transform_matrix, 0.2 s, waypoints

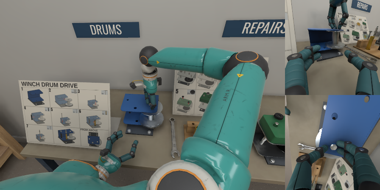R 501 -243 143, -1 -1 -100, 99 10 -1, 21, tips 0 -20 146, 12 18 146, -12 19 147. L 375 -123 75, 79 -61 0, -61 -79 -1, 62, tips 0 40 146, 12 -39 147, -12 -39 147. Base. Camera -11 -182 648, 75 -4 -66, -10 -99 -6
right matrix: -0.101 0.995 -0.008 0.501 0.995 0.101 -0.006 -0.243 -0.005 -0.008 -1.000 0.143; gripper: 0.021; thumb: 0.000 -0.020 0.146; index: 0.012 0.018 0.146; middle: -0.012 0.019 0.147
left matrix: -0.003 -0.608 0.794 0.375 -0.008 -0.794 -0.608 -0.123 1.000 -0.008 -0.003 0.075; gripper: 0.062; thumb: 0.000 0.040 0.146; index: 0.012 -0.039 0.147; middle: -0.012 -0.039 0.147
base: 0.000 0.000 0.000

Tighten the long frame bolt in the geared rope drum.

right matrix: -0.100 0.995 -0.009 0.501 0.995 0.100 -0.006 -0.243 -0.005 -0.009 -1.000 0.144; gripper: 0.022; index: 0.012 0.019 0.146
left matrix: -0.003 -0.608 0.794 0.375 -0.008 -0.794 -0.608 -0.123 1.000 -0.009 -0.002 0.075; gripper: 0.063; thumb: 0.000 0.041 0.146
base: 0.001 0.000 0.001
